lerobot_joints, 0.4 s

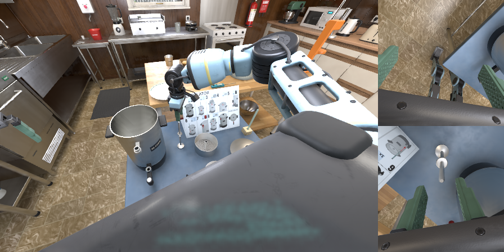R joints 112 29 -119 82 -75 70 -5, 529 -203 283, 1 -1 -100, -78 62 -1, 40. L joints 119 52 -105 90 -77 92 -125, 486 331 411, -1 0 -100, 31 -95 0, 110. Torso joints 514. Base. Head -27 47. Camera 89 -36 718, 60 -30 -74, -45 -89 0
{"right_j1.pos": 111.7, "right_j2.pos": 29.4, "right_j3.pos": -119.3, "right_j4.pos": 81.7, "right_j5.pos": -75.0, "right_j6.pos": 69.9, "right_j7.pos": -4.7, "right_grip.pos": 36, "left_j1.pos": 118.5, "left_j2.pos": 51.6, "left_j3.pos": -104.8, "left_j4.pos": 90.3, "left_j5.pos": -77.1, "left_j6.pos": 91.6, "left_j7.pos": -125.0, "left_grip.pos": 100, "t1.pos": 513.6, "forward.pos": 0.0, "left.pos": 0.0, "turn_left.pos": 0.0, "pan.pos": -26.8, "tilt.pos": 47.5}

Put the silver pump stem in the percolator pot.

{"right_j1.pos": 110.4, "right_j2.pos": 28.9, "right_j3.pos": -119.6, "right_j4.pos": 80.5, "right_j5.pos": -75.5, "right_j6.pos": 68.8, "right_j7.pos": -2.6, "right_grip.pos": 36, "left_j1.pos": 118.4, "left_j2.pos": 51.5, "left_j3.pos": -104.9, "left_j4.pos": 90.2, "left_j5.pos": -77.0, "left_j6.pos": 91.5, "left_j7.pos": -125.0, "left_grip.pos": 100, "t1.pos": 513.8, "forward.pos": -0.1, "left.pos": -0.1, "turn_left.pos": 0.0, "pan.pos": -26.8, "tilt.pos": 47.5}
